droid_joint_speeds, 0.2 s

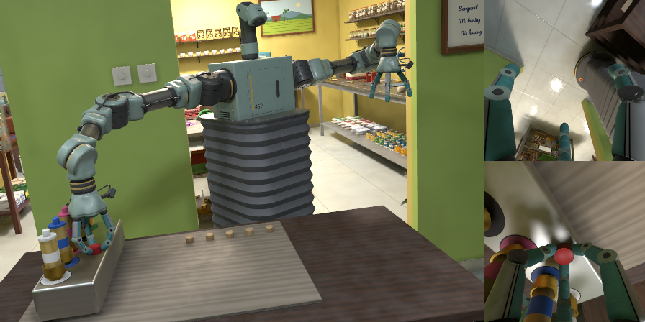R joints 64 86 -83 54 -105 87 123, 298 -753 113, 0 0 -100, 100 -4 0, 26, tips 0 -22 146, 19 10 146, -18 9 146. L joints 114 87 -88 123 -131 144 -75, 304 438 338, 0 0 -100, 53 -85 0, 142, tips 0 82 147, 71 -41 147, -71 -41 147. Torso joints 422. Base. Camera 1424 -1038 561, -80 55 -23, 58 81 -10

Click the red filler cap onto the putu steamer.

[0.19, 0.12, 0.12, 0.14, -0.26, 0.30, -0.19, 0.79, 0.000, -0.019, -0.002, 0.020, 0.007, -0.001, -0.018, 0.008, -0.002, 0.00, 0.00, 0.00, 0.00, 0.00, 0.00, 0.00, 0.00, 0.000, 0.000, 0.000, 0.000, 0.000, 0.000, 0.000, 0.000, 0.000, 0.000, 0.000, 0.000, 0.00]
